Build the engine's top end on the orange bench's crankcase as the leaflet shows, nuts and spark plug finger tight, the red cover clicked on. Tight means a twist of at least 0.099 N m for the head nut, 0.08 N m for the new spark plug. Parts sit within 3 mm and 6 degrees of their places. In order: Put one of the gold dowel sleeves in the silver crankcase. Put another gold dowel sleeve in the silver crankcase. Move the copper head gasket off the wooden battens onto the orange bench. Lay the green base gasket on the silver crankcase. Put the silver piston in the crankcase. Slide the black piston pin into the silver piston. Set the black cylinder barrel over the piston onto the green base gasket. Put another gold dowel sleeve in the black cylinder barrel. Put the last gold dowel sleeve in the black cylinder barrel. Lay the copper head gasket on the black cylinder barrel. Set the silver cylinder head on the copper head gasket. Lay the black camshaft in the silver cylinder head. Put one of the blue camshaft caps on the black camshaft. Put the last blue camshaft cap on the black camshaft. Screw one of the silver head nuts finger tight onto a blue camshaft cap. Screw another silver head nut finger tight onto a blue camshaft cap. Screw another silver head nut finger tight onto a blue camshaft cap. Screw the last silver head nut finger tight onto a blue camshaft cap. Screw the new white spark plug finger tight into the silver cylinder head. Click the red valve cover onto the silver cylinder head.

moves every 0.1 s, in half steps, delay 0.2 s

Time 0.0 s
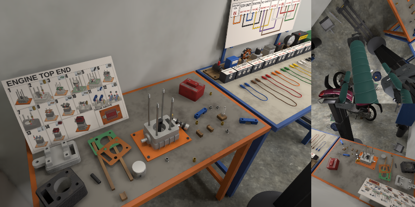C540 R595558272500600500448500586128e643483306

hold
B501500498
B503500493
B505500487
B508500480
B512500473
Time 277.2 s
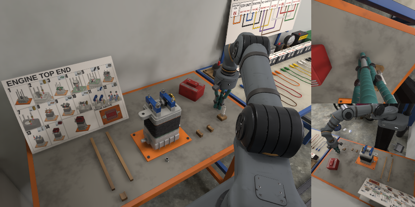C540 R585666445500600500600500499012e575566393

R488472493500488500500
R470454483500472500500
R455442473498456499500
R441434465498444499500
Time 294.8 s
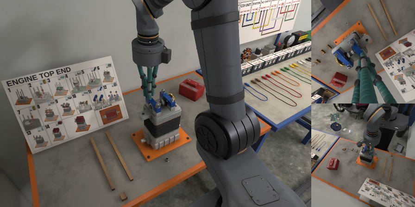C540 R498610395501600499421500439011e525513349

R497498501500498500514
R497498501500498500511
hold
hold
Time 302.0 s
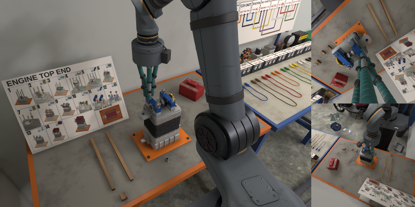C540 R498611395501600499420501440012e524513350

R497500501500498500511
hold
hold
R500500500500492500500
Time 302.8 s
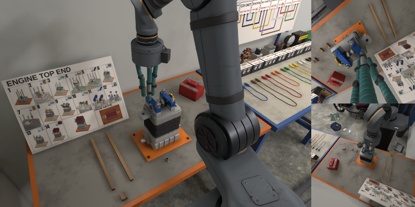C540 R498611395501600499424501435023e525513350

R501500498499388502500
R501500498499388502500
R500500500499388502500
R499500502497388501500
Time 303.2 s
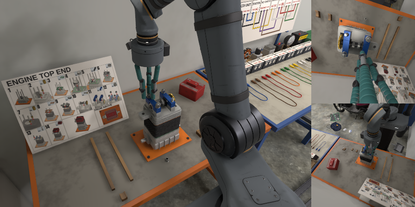C540 R498611395501600500504500400023e526513350

R500500500497388501500e513506510
R500500500499388502500
R503500499499388502500
R500500500497388501500
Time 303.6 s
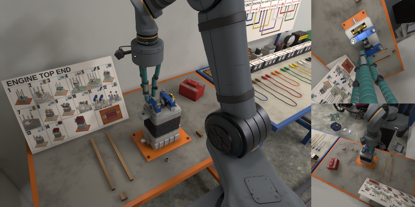C540 R498611395501600500570499428023e528514351

R497500501497390501500
R498500499497390501500
R502500501499388502500
R500500500499388502500
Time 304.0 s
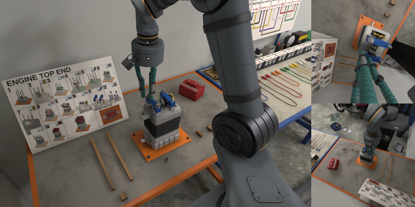C540 R497611395501600499599499514023e530515352

R500500500497388501500
R500500500497388501500
R500500500497388501500
R500500500499396502500
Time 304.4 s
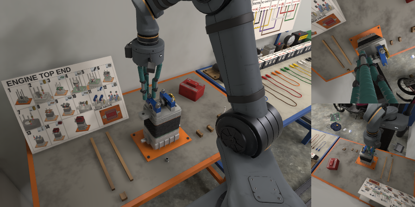C540 R498610395500600499556501583023e531515353

R500500500500434500500
R500500500500476500500
hold
hold
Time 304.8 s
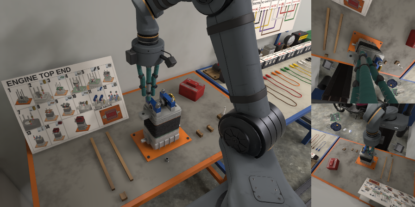C540 R498610395501600499489501599023e531516353

R500500500500500500477
hold
R500500500
hold
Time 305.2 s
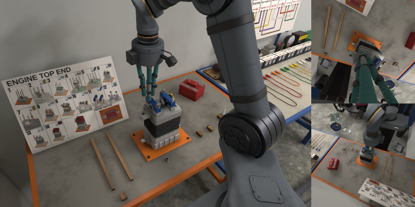C540 R498610395501600499487502599020e531516353

hold
hold
hold
hold
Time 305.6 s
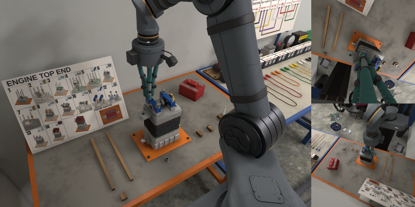C540 R498611395501600498487502599012e531516353

hold
hold
R497500501500548500500
R497500501501594498500
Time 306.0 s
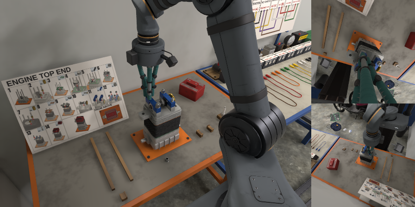C540 R498611395501600498487502599012e531516353

R497500501501612498500
R496500500501614498500e501500498
R496500500501614498500
R497500501503614499500
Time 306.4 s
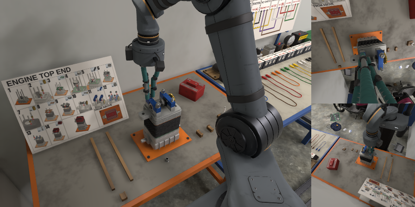C540 R498611395501600498541501591012e531516353

R497500501503614499500
R497500501501614498500
R497500501501614498500
R496500500501612498500
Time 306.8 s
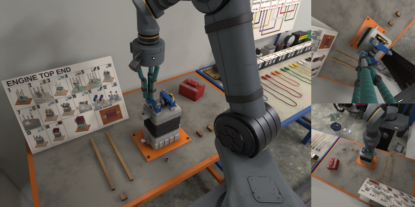C540 R498611395500600499598500520012e531515353

R496500500502612496500
R496500500501610498500
R497500501501590498500
R497500501501568498500
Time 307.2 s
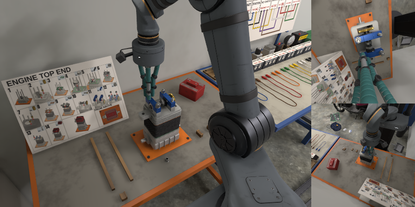C540 R498611395501600499580498440012e529514352

R497500501501558498500
R496500500501556498500
R496500500501558498500
R497500501503554499500
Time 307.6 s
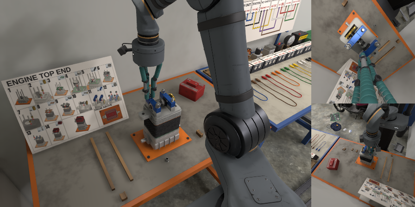C540 R498611395501600498540498408012e527514352

R497500501502542501500e504500500
R497500501500528500500
R497500501500522500500
R499500502500496500500
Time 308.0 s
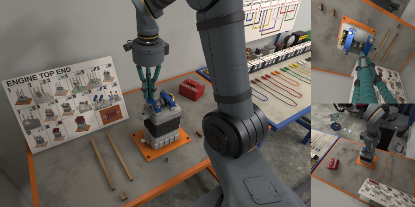C540 R498611395501600499507499400012e527514351

hold
hold
hold
hold
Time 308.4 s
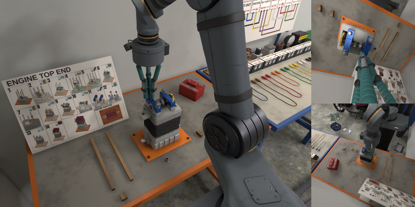C540 R498611395501600499507499400012e527514351

R500500500500500500514
R500500500500500500510
hold
R500500500
hold
